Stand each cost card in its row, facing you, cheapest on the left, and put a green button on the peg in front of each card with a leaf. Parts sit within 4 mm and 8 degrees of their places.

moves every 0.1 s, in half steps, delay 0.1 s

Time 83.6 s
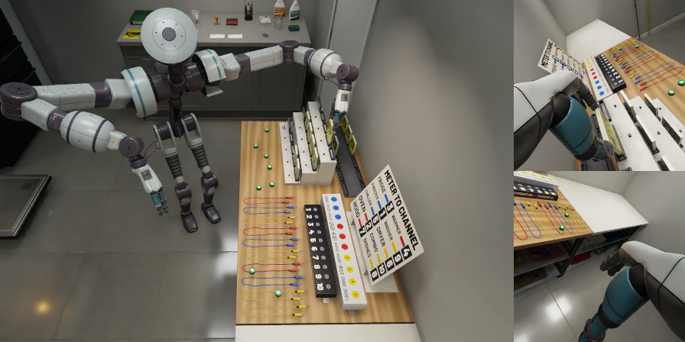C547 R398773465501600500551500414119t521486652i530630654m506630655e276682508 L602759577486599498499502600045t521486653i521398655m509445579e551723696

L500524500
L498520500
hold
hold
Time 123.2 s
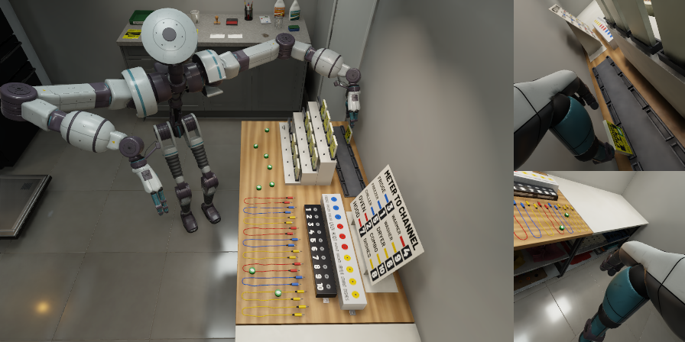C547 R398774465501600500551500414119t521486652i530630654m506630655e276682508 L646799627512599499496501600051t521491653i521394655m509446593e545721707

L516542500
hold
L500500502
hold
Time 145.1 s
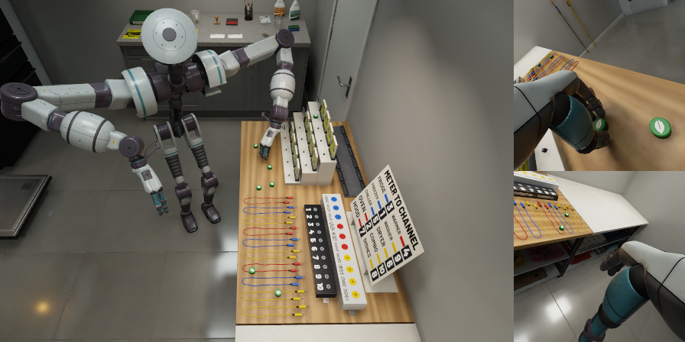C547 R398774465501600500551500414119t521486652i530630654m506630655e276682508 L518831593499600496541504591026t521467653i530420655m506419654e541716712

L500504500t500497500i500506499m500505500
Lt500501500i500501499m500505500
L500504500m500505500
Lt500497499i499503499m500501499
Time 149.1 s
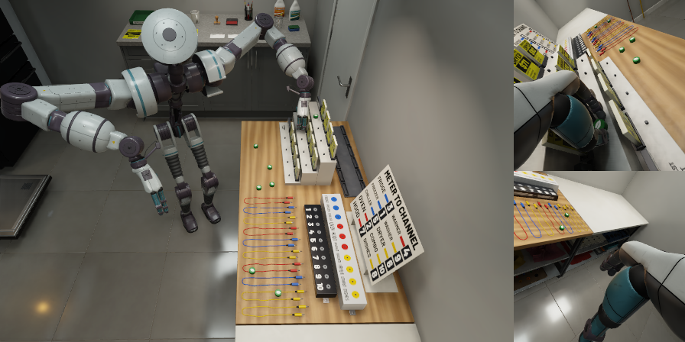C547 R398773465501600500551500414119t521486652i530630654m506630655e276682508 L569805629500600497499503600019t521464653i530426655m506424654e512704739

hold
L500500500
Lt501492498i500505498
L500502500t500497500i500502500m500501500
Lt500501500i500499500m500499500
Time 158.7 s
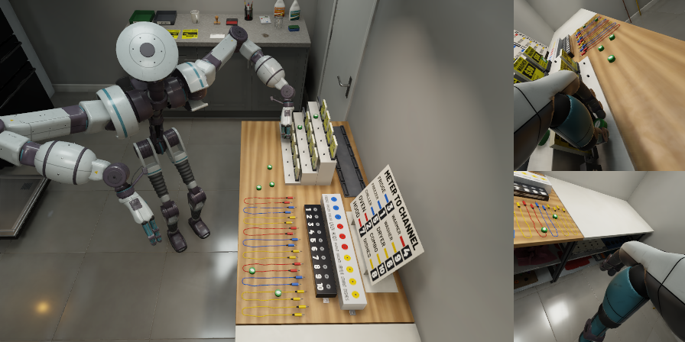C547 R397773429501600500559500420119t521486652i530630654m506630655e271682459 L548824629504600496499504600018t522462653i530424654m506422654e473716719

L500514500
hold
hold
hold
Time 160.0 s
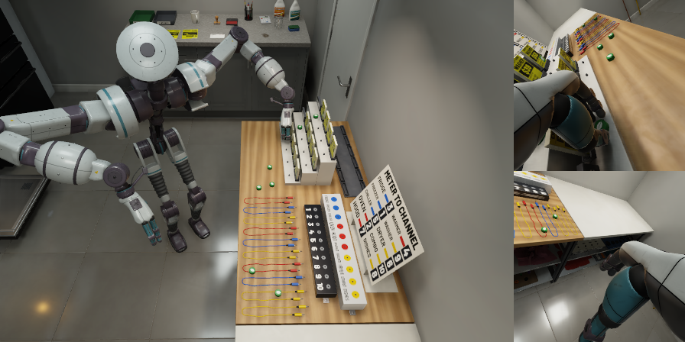C547 R397773429501600500559500420119t521486652i530630654m506630655e271682459 L548822628505600496499504600031t522468653i530418655m506417654e473715719

L471476430
L463494405500500502500
L459508395t500499500
L457512391498500502500
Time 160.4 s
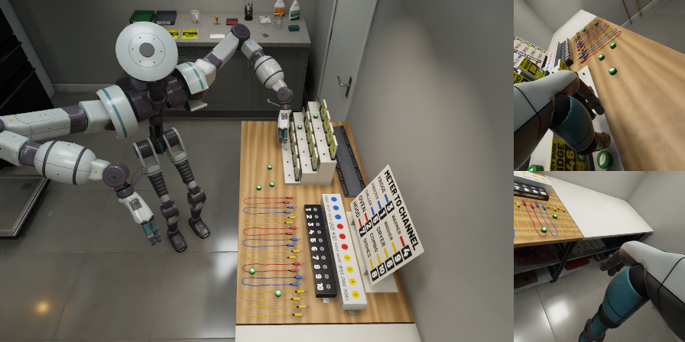C547 R396773429501600500559500420119t521486652i530630654m506630655e271682459 L541820611504600497499503600038t522471653i530413655m506413655e480710715

L457512391498500502500
L455512392
L454512390498500502500
L454512390e578506441
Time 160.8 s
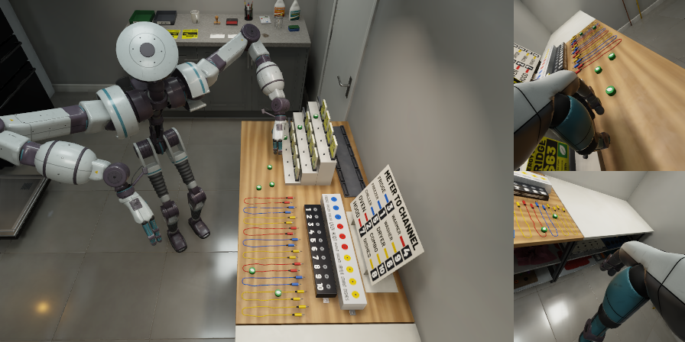C547 R397773429500600500559500420119t521486652i530630654m506630655e271682459 L531822590502600496499504600037t522471653i530413655m506413655e495707705

L457512393498500502500e571520448
L464516411
L471516432
L484512462
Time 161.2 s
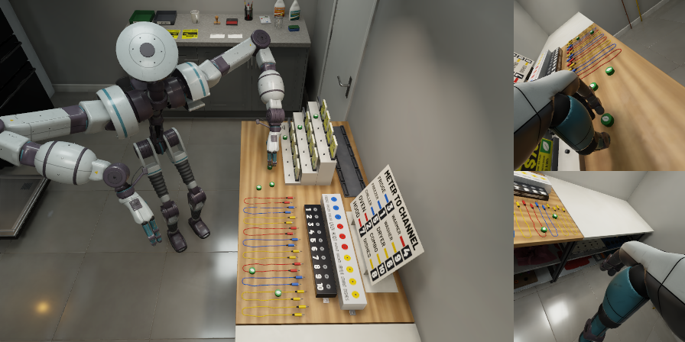C547 R397774429500600500559500420119t521486652i530630654m506630655e271682459 L523826570501600496499504600037t522471653i530413655m506413655e508712695

L494504485
hold
hold
hold
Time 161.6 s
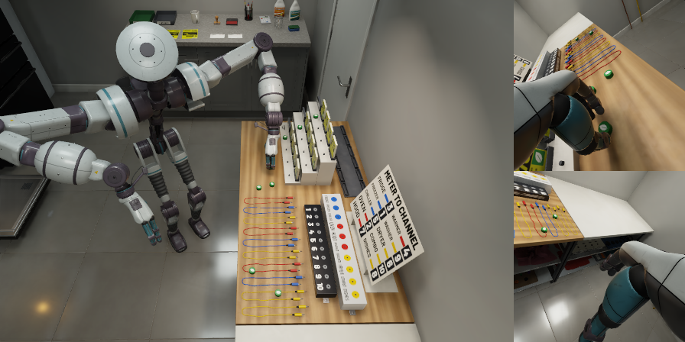C547 R397773429501600500559499420119t521486652i530630654m506630655e271682459 L523826569501600495499505600037t522470653i530413655m506413655e509713693

hold
hold
L500500502
hold
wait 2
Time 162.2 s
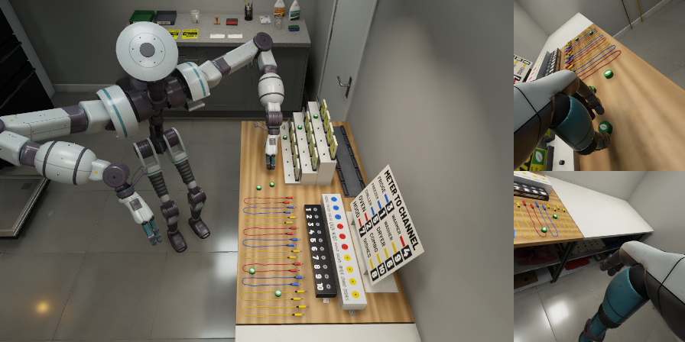C547 R397773429501600500559500420119t521486652i530630654m506630655e271682459 L523826570501600495499505600037t522470653i530413655m506413655e509713694

L500518498t500499500i500503500m500502500
L500534498t500496500i500506500m500505500
L500534498
L502522500t499496500i500506500m500505500
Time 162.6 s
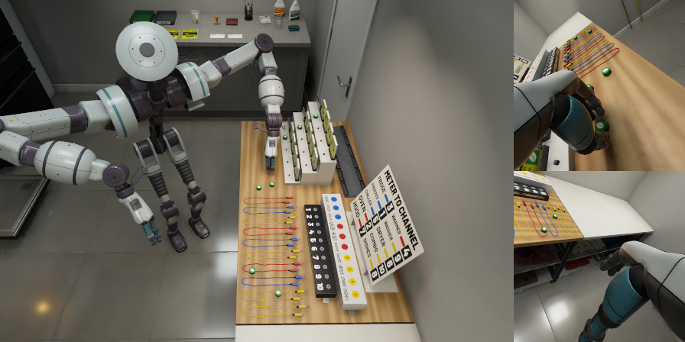C547 R397774429501600500559500420119t521486652i530630654m506630655e271682459 L523831569501600495499505600030t522468653i530418655m506417655e511715692

Lt499496500i500506500m500505500
Li500506500m500505500
Lt500496500i500506500m500505500
Lt500496500i500506500m500505500
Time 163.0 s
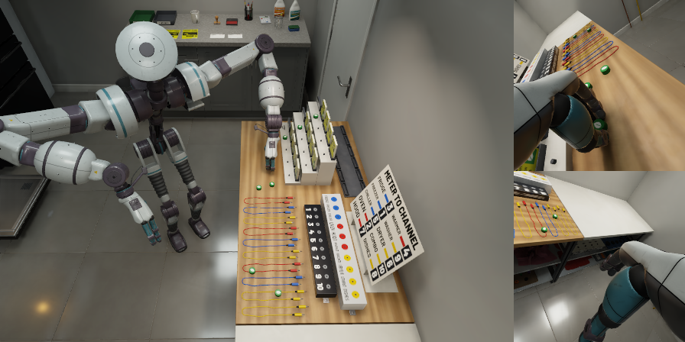C547 R396773429501600500559499420119t521486652i530630654m506630655e271682459 L523831570501600496499504600021t521466653i530425655m506423655e511715692

Lt501500500i500501500m500506500
Lt500495499i500503499m500501499
Lt501489497i499507497m500502498
L502506502t501482495i499511496m501503497
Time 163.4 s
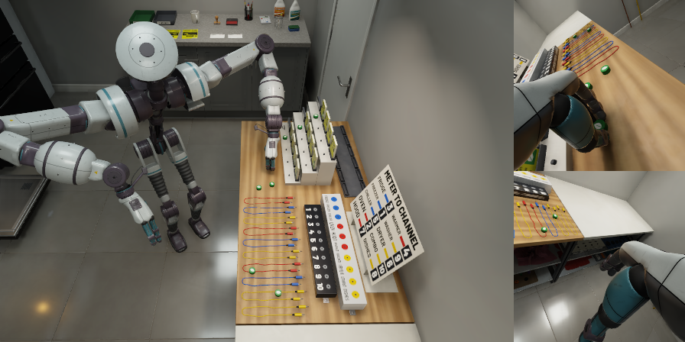C547 R396774429501600500559500420119t521486652i530630654m506630655e271682459 L523831569501600496499504600020t522466653i530427655m505425654e511715691

L505488503t501482495
L512468512m501504499
L530456538t501486497i500509497e463470532
L547458566t501489498i500507498m500504499e450468540
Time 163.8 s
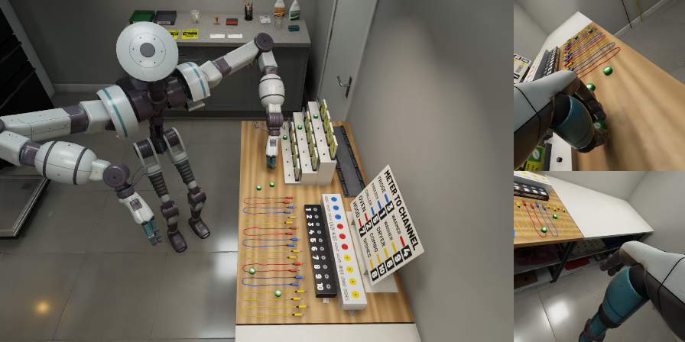C547 R397774429501600500559500420119t521486652i530630654m506630655e271682459 L526826572501600496499504600018t521464653i530427655m506424655e508712695

L560462584t502488497e439476550
L566464589
L571464590t502486497i499509497m500505498
L568466589t501485496i499511496
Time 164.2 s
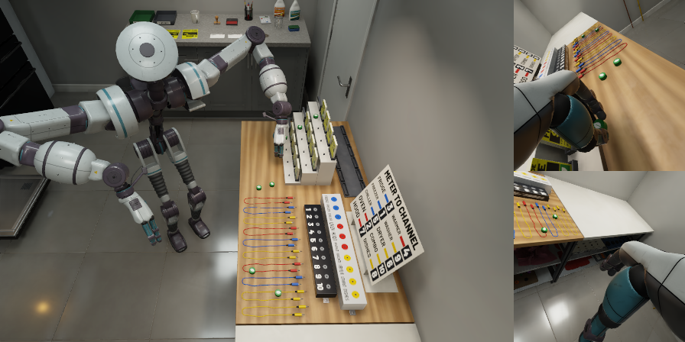C547 R397773429501600500559499420119t521486652i530630654m506630655e271682459 L538818590501600495499505600018t521464653i530427655m506424655e496708704

L561470580t501484496m500506498
L551474565
L530486540t502484496
L513494516
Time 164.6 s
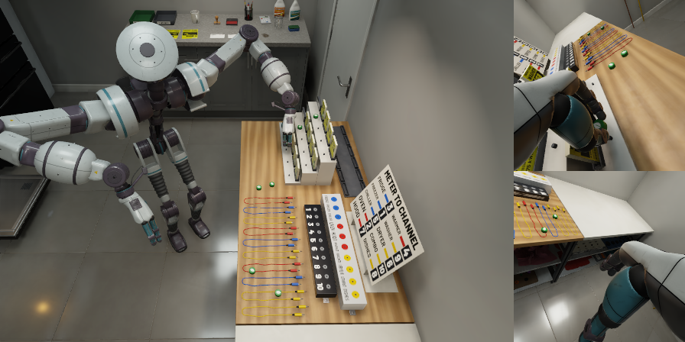C547 R397773429501600500559499420119t521486652i530630654m506630655e271682459 L549813603501600495499505600018t521464653i530427655m505424655e488710710

Lt502486496i500509497m501505498
Lt502489497i500507497m501504498
hold
L498512498i500507498
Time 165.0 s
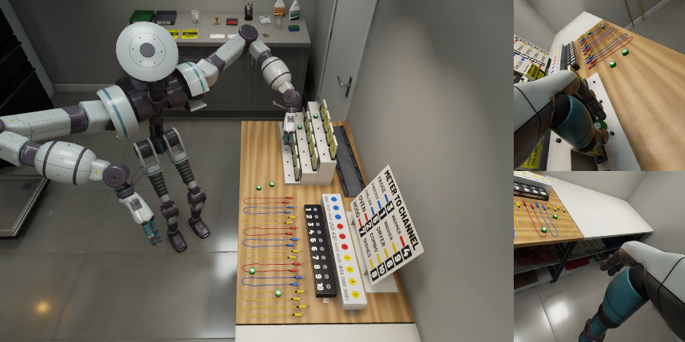C547 R397774429501600500559500420119t521486652i530630654m506630655e271682459 L549813603501600496499504600018t521464653i530427654m506424654e489709710

L493532497501500496500t501488497
L491546495501500494500
L495548497i499508497
L498538498
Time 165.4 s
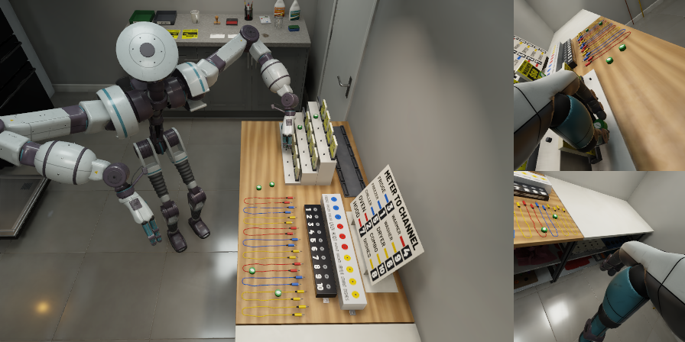C547 R397773429501600500559500420119t521486652i530630654m506630655e271682459 L548821602504600496499504600018t521464653i531427655m506424654e491710708

L500528500i499507498
L500518500
L500514500
L500510500
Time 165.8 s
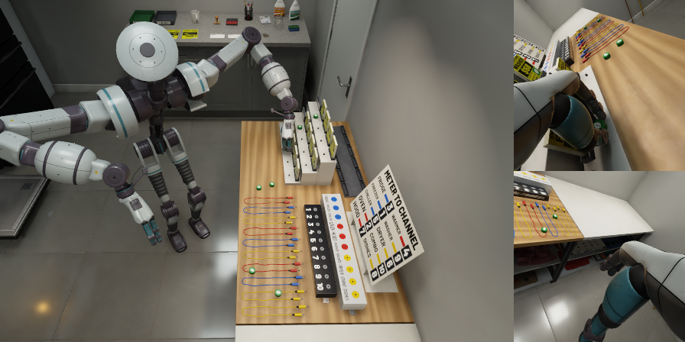C547 R397773429501600500559500420119t521486652i530630654m506630655e271682459 L548825602504600496499504600018t521464653i530427655m506424654e493712707

hold
L500502500
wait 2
L500502500t500494499i500504499m500502499
L500504500t500501500i500501500m500501500
Li500499500m500499500
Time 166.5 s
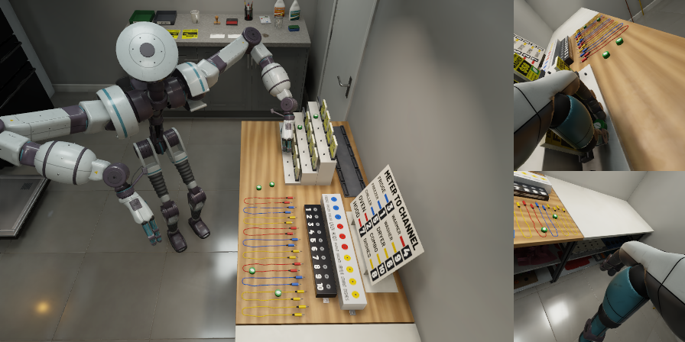C547 R397773429501600500559500420119t521486652i530630654m506630655e271682459 L548826602504600496499504600019t521464653i530426655m506424654e493712707

Lt500501500
L500500500t500501500i500499500m500499500
L500496500t500502500i500499500m500499500
L499480496t500505500i500494500m500494500
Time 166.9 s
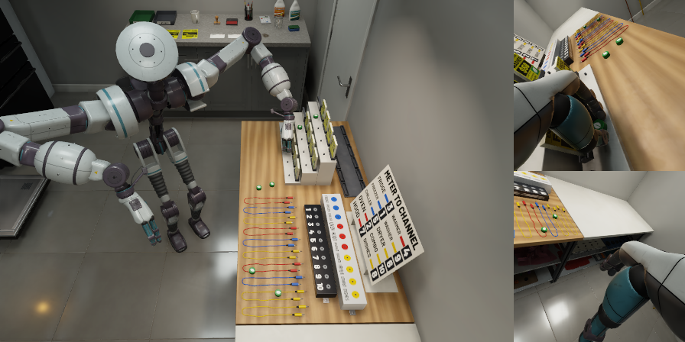C547 R397774429501600500559500420119t521486652i530630654m506630655e271682459 L548826602504600496499504600022t521466653i530425655m506422655e493712707

L496462488t501509500i500487499m500489499
L489460465t501506500i500489499m500492499
L478472439t500502500i500493500m500496500
L470492414t500498500
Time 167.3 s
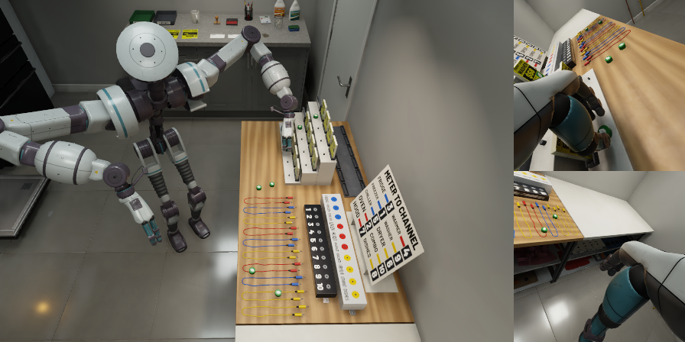C547 R396773429501600500559499420119t521486652i530630654m506630655e271682459 L546820598504600496499504600040t522474653i530414654m506413654e494709706

L467504402e554508459
L466512396498502502500t500498500e560518456
L466510396i500501500e563526448
L464510396498500502500e562530446
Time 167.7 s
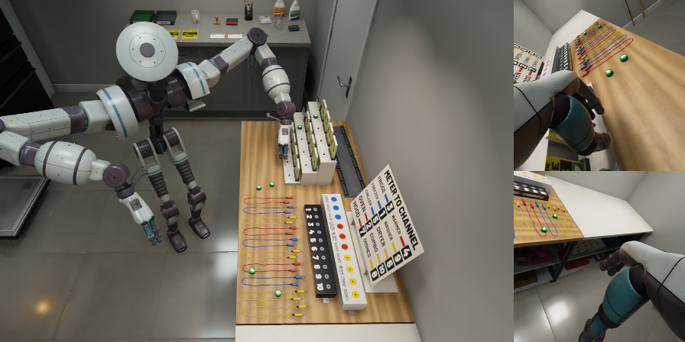C547 R397774429500600500559500420119t521486652i530630654m506630655e271682459 L540820579503600496500504600038t522471653i530413655m506413654e506712697

L464510396
L466508396
L464512398500500502500
L466512396
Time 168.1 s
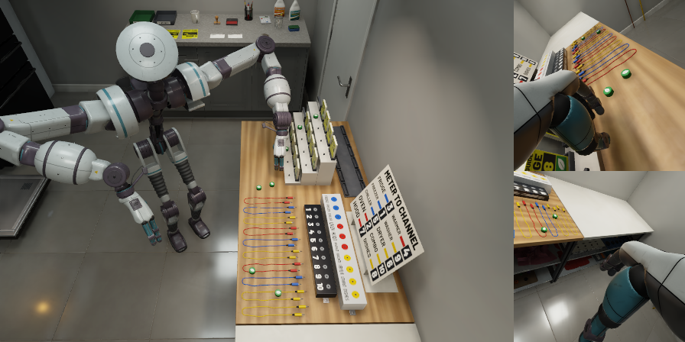C547 R397773429500600500559500420119t521486652i530630654m506630655e271682459 L532822558502600496499504600037t522471653i530414655m506413654e517720685

L468510400
L471514416
L478514437
L487512466
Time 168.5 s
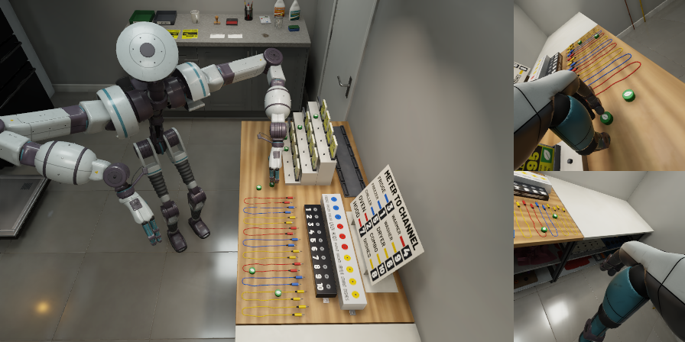C547 R397774429500600500559500420119t521486652i530630654m506630655e271682459 L526825539501600496499504600037t522471653i530414655m506413654e526731673

hold
hold
hold
hold
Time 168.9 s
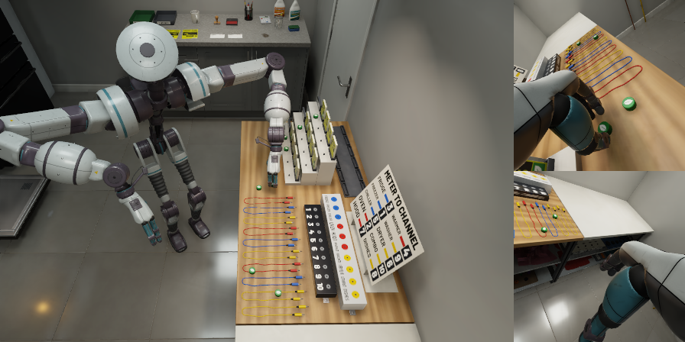C547 R397773429501600500559499420119t521486652i530630654m506630655e271682459 L524826537501600496499504600037t522471653i530414655m506413654e527732671

L502518500t500497500i500504500m500503500
L502532500t500496500i500506500m500505500
L502534502t500496500i500506500m500505500
L502520502t500496500i500506500m500505500
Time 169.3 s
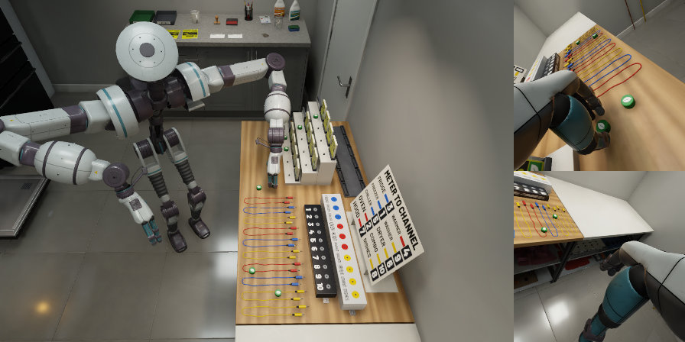C547 R397774429501600500559500420119t521486652i530630654m506630655e271682459 L525831537501600496499504600029t522467653i530419655m506417654e527733670

L502510502t500497500i500506500m500505500
L500508500t499497500i500506500m500505500
Lt499497500i500506500m500505500
Lt500501500i500501499m500505500
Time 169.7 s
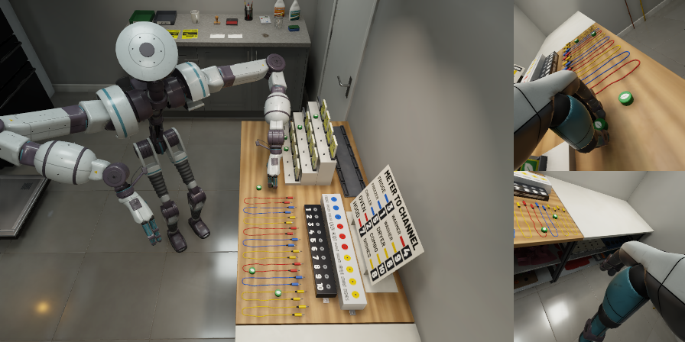C547 R396773429501600500559499420119t521486652i530630654m506630655e271682459 L524831537501600496499504600022t521466653i530424655m506423655e528734670

Lm500505500
Lt501494499i499506498m500501499
Lt501487497i499510497m500502498
L502502502t501482496i499513497m500503498
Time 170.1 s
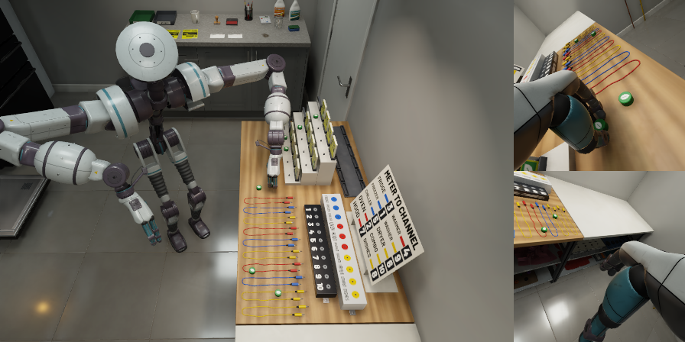C547 R396774429501600500559500420119t521486652i530630654m506630655e271682459 L525831537501600496499504600020t521466653i530426654m506425654e528734670

L502474502
L505440505i500511497
L513408516m501504498
L519398533t502489497i500508497m501503498
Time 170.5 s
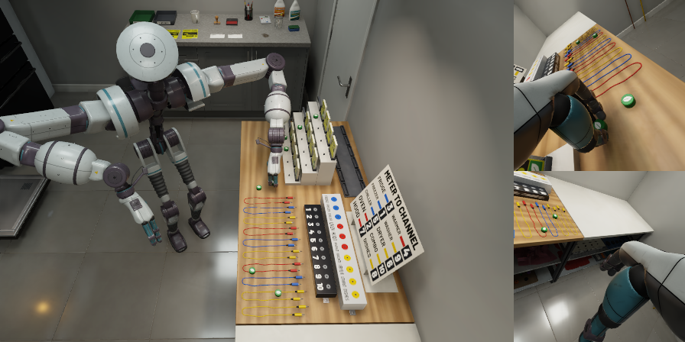C547 R397774429501600500559500420119t521486652i530630654m506630655e271682459 L526821538501600496499504600018t520464653i530427655m505425654e525730674

L535406555500500502500t502488497i499509497
L548424574t503486496i499510496m500504498e450452567
L558448586t503484496i499511496m500505498
L563462593
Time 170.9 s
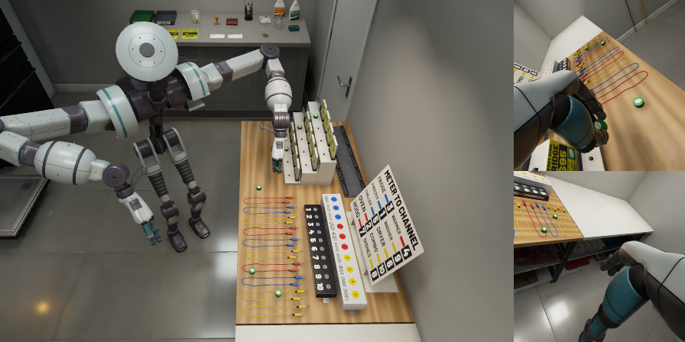C547 R396774429501600500559500420119t521486652i530630654m506630655e271682459 L533806549501600496499504600019t520465653i530427655m506425654e516720686

L564472597
L566474599
L564476597e450480544
L566476597e452486542
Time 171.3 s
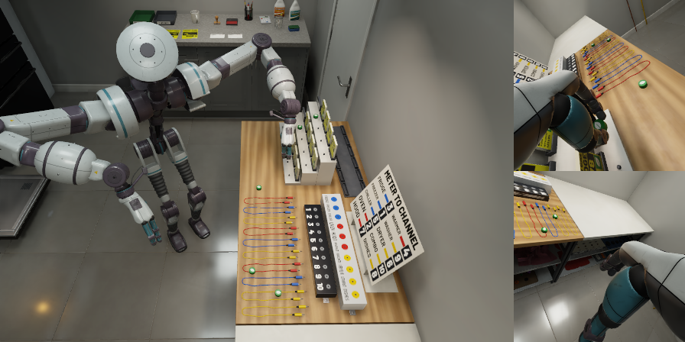C547 R397773429501600500559499420119t521486652i530630654m506630655e271682459 L548800571501600496499504600018t520465653i530427655m506425654e505712697

L564476597e457496537
L566474597
L566474597
L561480594
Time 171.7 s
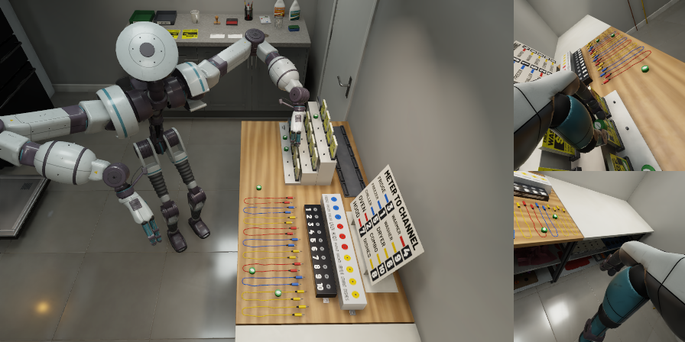C547 R397773429501600500559499420119t521486652i530630654m506630655e271682459 L559795588501600495499505600018t520465653i530427655m506425654e497712704

L553486581
L542494560
L524500535
Lt503489498i500507498m500502500
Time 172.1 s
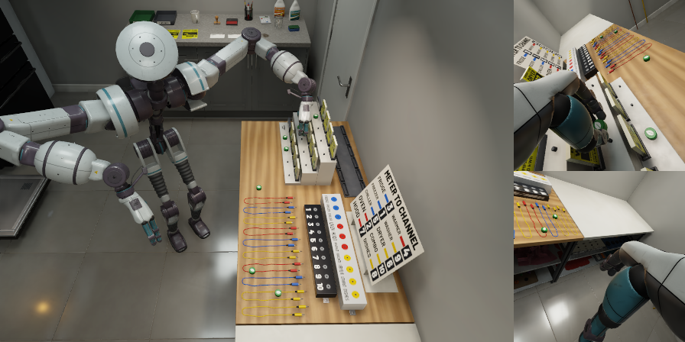C547 R397773429501600500559499420119t521486652i530630654m506630655e271682459 L569793602501600495499505600018t520465653i530427655m506425654e494712706

Lt503488497m500503499
Lt503489497
L500500500
L500512500500500502500
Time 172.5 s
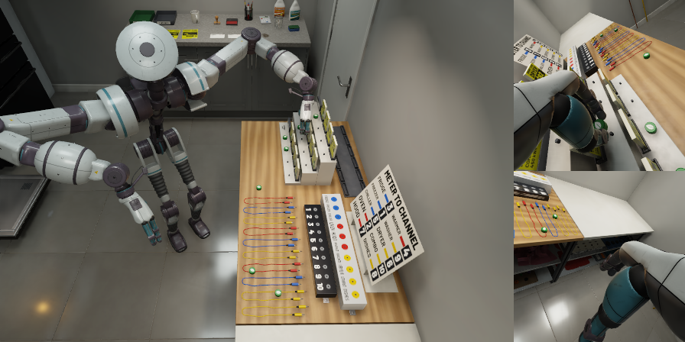C547 R397774429501600500559500420119t521486652i530630654m506630655e271682459 L569793603501600496499504600019t521465653i530426655m505425654e494712706

L499530496503500506500
L499546494503500506500
L501548496
L502538498
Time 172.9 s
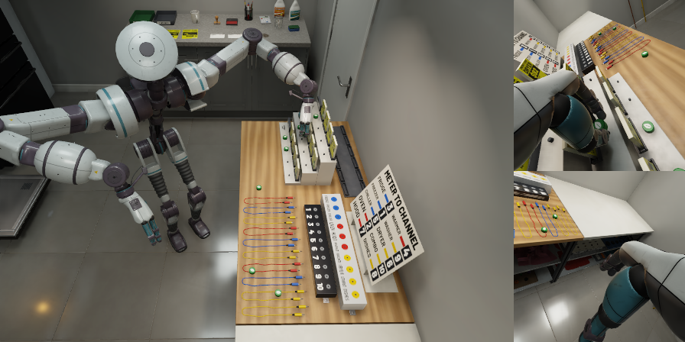C547 R397773429501600500559500420119t521486652i530630654m506630655e271682459 L569799603498600497499502600019t521465653i530426655m505425654e497713704

L500526500
L498518500
L498514500
L500512500
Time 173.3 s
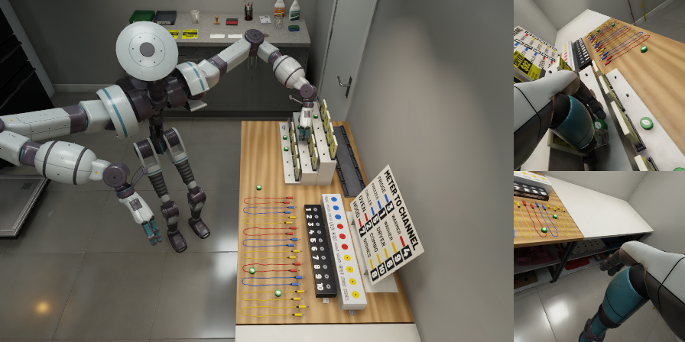C547 R397773429501600500559499420119t521486652i530630654m506630655e271682459 L569805602498600497499503600019t521465653i530426655m505425654e498713703

hold
hold
Lt501489497m500502499
hold
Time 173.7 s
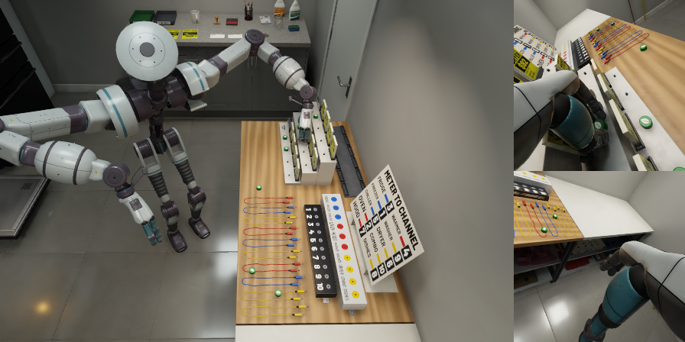C547 R397773429501600500559500420119t521486652i530630654m506630655e271682459 L569805602498600497499503600019t521465653i530426655m505425654e498713703

Lt501492498i500506498
Lt501497500i500502500m500501500
L500502500t501500500i500499500m501500500
Lt500501500m500499500
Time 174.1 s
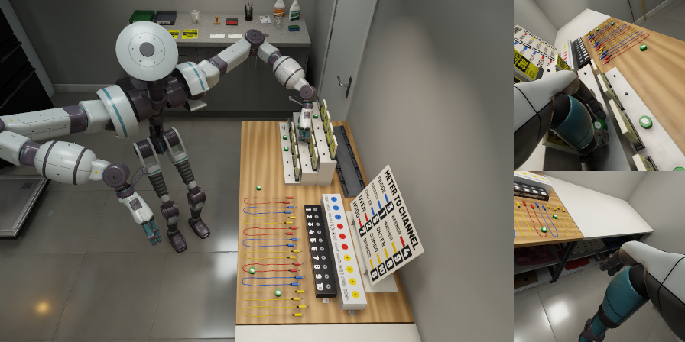C547 R397773429501600500559500420119t521486652i530630654m506630655e271682459 L569805602498600497499503600021t521466653i530425655m505424654e498713703

Li500499500
L500498500t500501500i500499500m500499500
L500492500t500503500i500497500m500497500
L498470498t500507500i500491499m500490500
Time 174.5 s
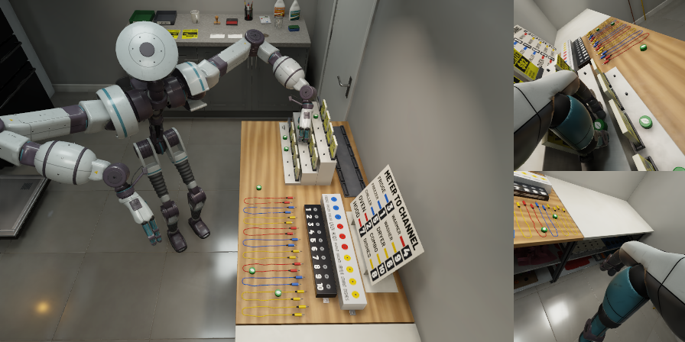C547 R397774429501600500559500420119t521486652i530630654m506630655e271682459 L569805602498600497499503600024t521467653i530424655m506423654e498713703

L495448495t500507500i500489499
L483440480t500504500
L468448464t501500500
L451472443t500498500e498496500
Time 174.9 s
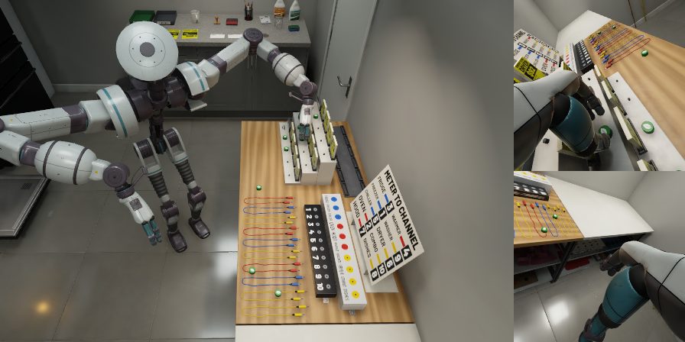C547 R397773429501600500559500420119t521486652i530630654m506630655e271682459 L566795599498600497499503600040t521473653i530413654m505413654e496711705

L440498426t500497500i499500500
L432522417
L432532417498500498500
L431538422
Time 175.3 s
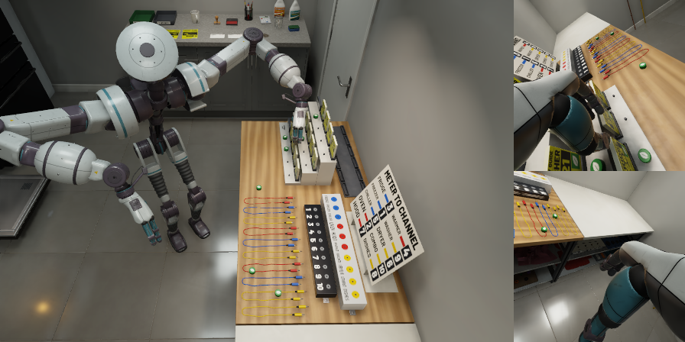C547 R397773429501600500559500420119t521486652i530630654m506630655e271682459 L555796586498600498499502600037t521471653i530413654m505413654e499711702

L431538422
L431540420
L431540420e543520463
L431540420498500498500e543528463
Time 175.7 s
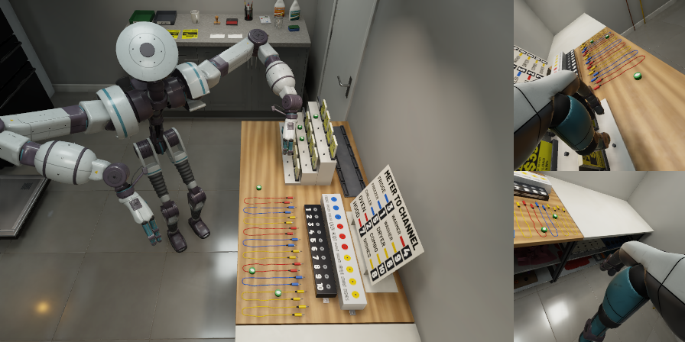C547 R397773429501600500559500420119t521486652i530630654m506630655e271682459 L541804570499600497499503600037t521470653i529413654m505413654e507712695

L433538421
L431538422
L431538422
L431538420500500498500
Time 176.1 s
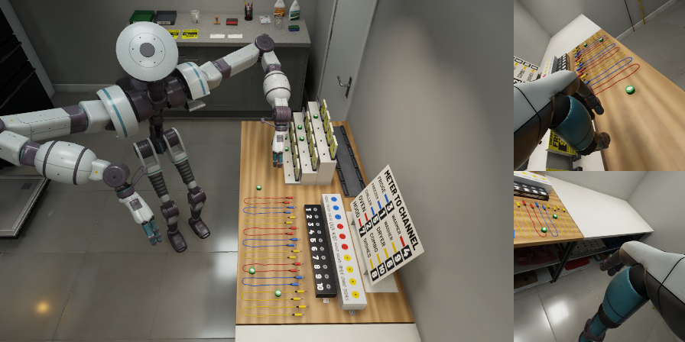C547 R397773429500600500559500420119t521486652i530630654m506630655e271682459 L527812554499600497499503600037t521470653i529413654m505413654e517719686

L433538419
L433538419498500498500
L435540423498500498500
L446542440
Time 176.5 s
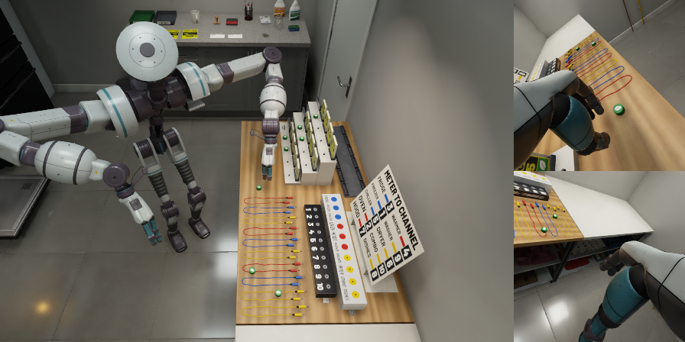C547 R397774429500600500559500420119t521486652i530630654m506630655e271682459 L513819538500600496499504600037t521470653i529413654m505413654e526731672

L463540459
L483526480
hold
hold
